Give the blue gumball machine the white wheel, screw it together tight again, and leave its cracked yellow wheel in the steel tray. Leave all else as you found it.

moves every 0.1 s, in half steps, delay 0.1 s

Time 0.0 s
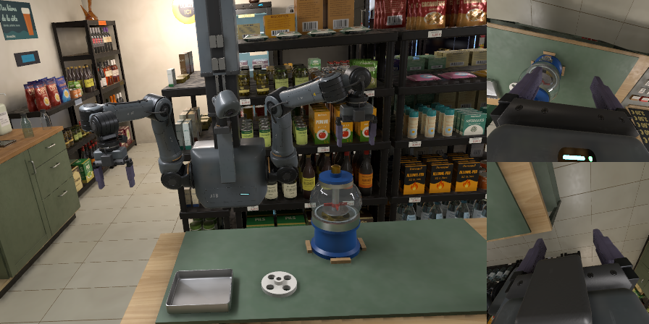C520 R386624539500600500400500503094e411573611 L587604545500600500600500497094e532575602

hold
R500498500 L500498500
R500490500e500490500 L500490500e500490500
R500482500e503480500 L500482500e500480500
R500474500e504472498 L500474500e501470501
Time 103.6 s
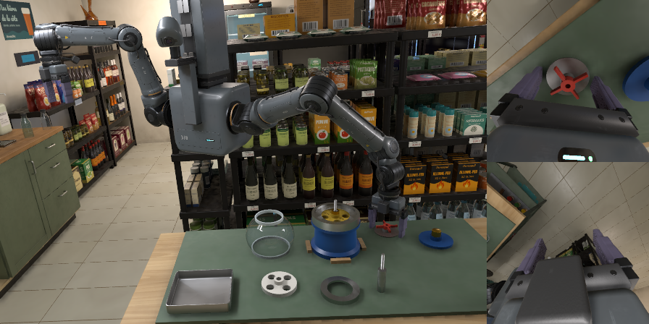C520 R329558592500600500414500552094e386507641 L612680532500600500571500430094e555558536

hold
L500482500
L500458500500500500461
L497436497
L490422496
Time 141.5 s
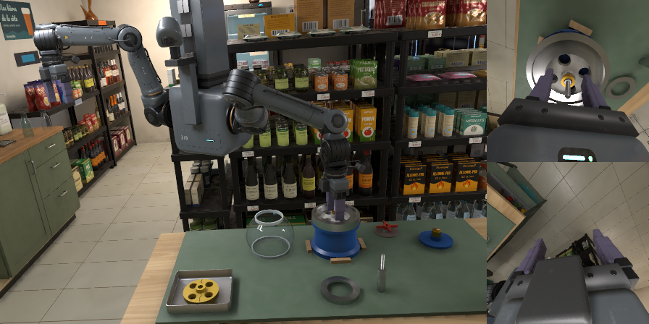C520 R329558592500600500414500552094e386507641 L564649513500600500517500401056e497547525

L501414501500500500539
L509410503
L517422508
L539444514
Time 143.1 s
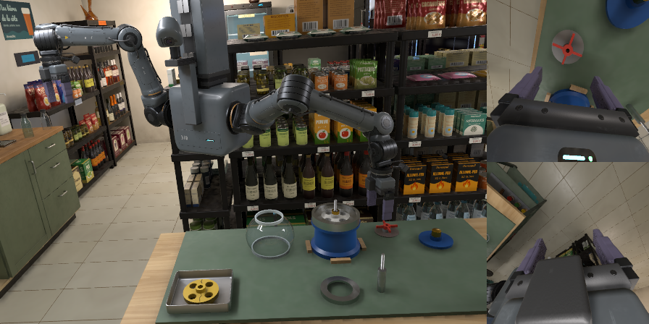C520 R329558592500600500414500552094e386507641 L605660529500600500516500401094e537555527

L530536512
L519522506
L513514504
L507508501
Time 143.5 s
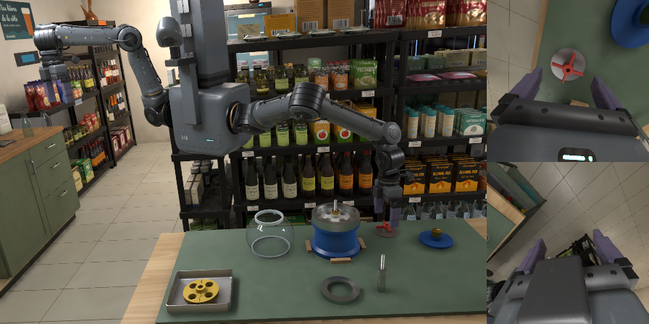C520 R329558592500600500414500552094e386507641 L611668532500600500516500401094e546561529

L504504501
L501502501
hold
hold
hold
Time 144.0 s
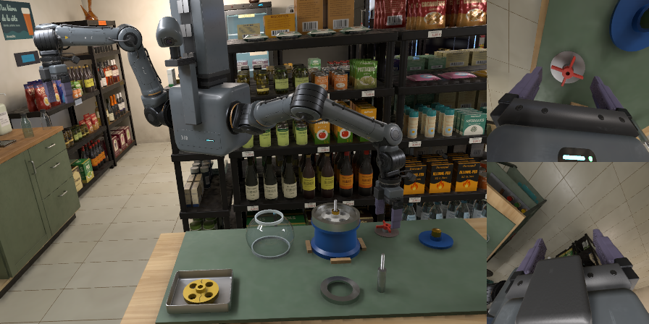C520 R329558592500600500414500552094e386507641 L612669532500600500516500401094e547562529

L500518500
L500536500
L499542501
L501534499
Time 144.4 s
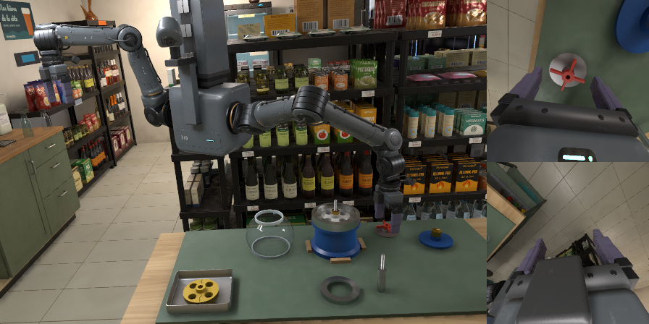C520 R329558592500600500414500552094e386507641 L612674532500600500517500401094e548564529

L501526499
L500516500
L500510500
L500506500500498500474
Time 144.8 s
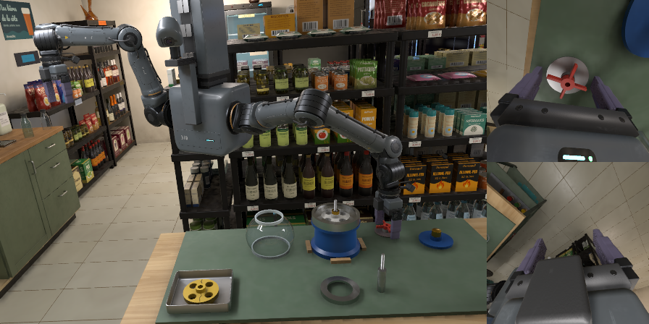C520 R329558592500600500414500552094e386507641 L612679532500600500516500401094e550566529

L500502500500496500500
L500500500500494500500
hold
hold
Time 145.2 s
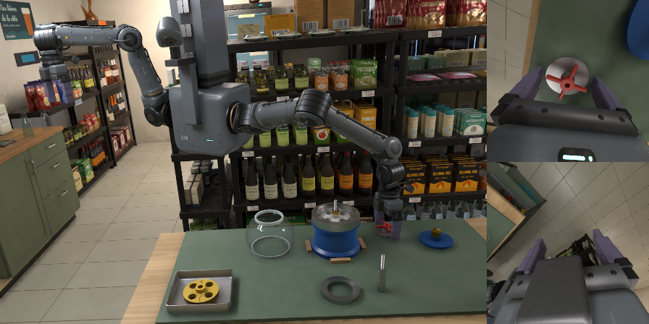C520 R329558592500600500414500552094e386507641 L612679532500600500520500402087e550567529

hold
hold
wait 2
L491482497
L484460493
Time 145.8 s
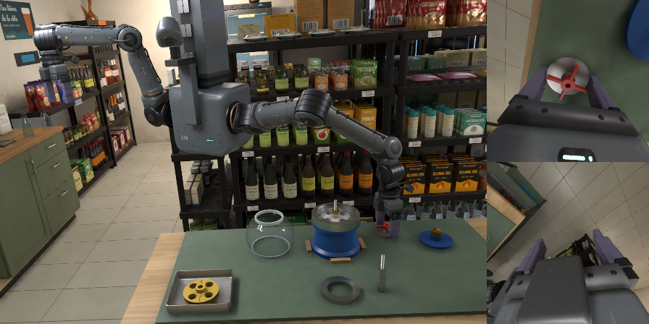C520 R329558592500600500414500552094e386507641 L612679532500600500520500402077e550567529

L476432488
L468412487
L464402486
L461402486501498501500
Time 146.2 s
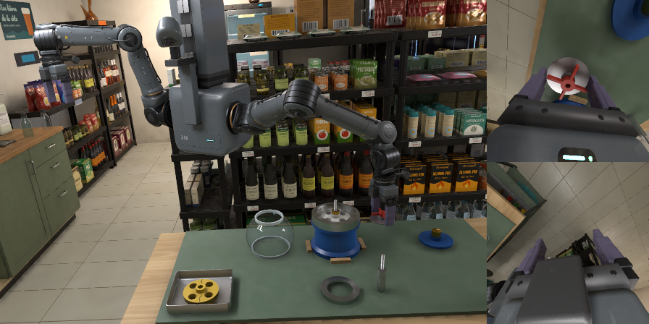C520 R329558592500600500414500552094e386507641 L605660529501600500520499402077e538555527

L458410483
L453420480
L441426478
L431428474
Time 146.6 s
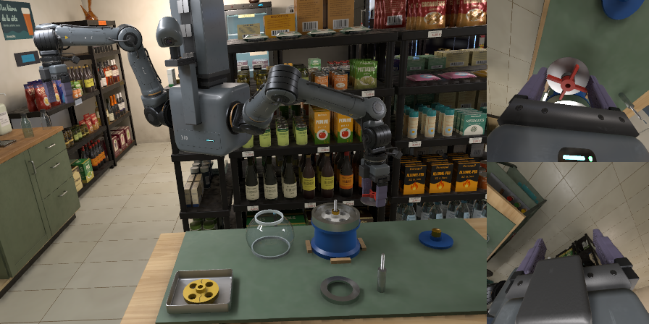C520 R329558592500600500414500552094e386507641 L596644526500600500521500402077e528547528

L425428471
L425430471
L430440473
L430456473
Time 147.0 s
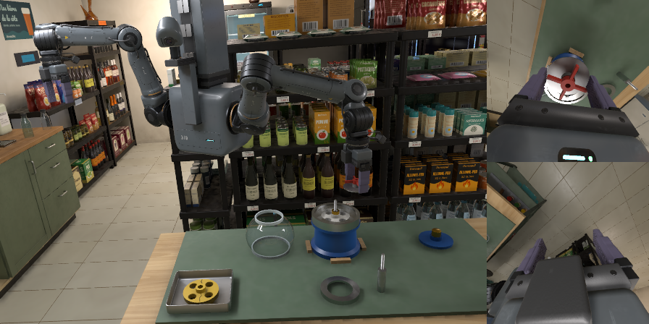C520 R329558592500600500414500552094e386507641 L578627519500600500520500402077e506536531

L433488472
L437518477
L457536484
L478540491
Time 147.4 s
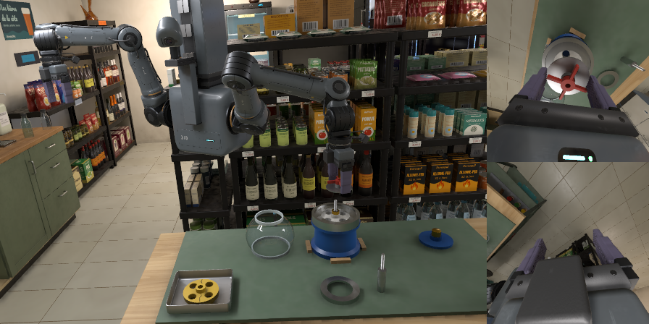C520 R329558592500600500414500552094e386507641 L565629514500600500520500402077e495537532

L493532496
L497520500
L500510500
L500506500
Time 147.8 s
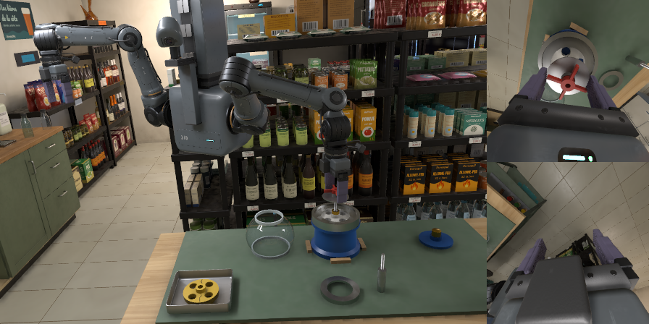C520 R329558592500600500414500552094e386507641 L564634513500600500520500402077e495539530

hold
hold
hold
L501508499
L501516499
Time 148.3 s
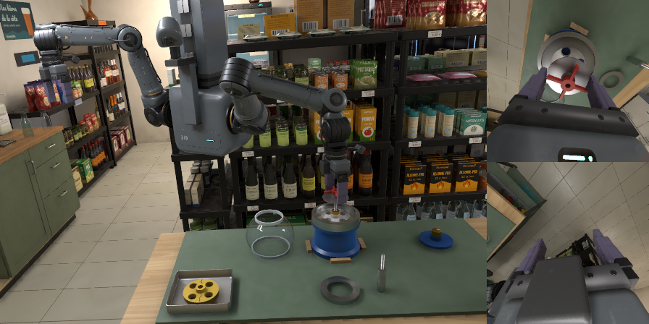C520 R329558592500600500414500552094e386507641 L564635513500600500520500402077e495540529

L501520501
L501520501
hold
L499504499
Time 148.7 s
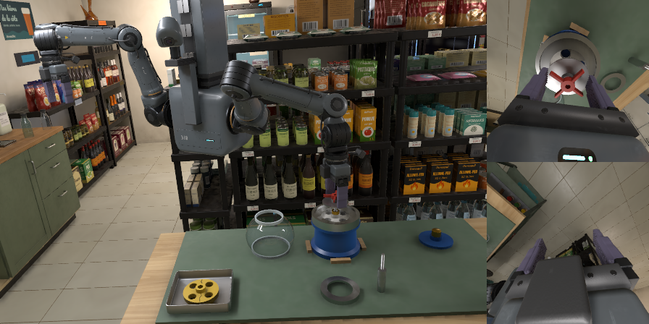C520 R329558592500600500414500552094e386507641 L564640513500600500521500402074e496542528

L499500499500500500492
hold
hold
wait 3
L500506500
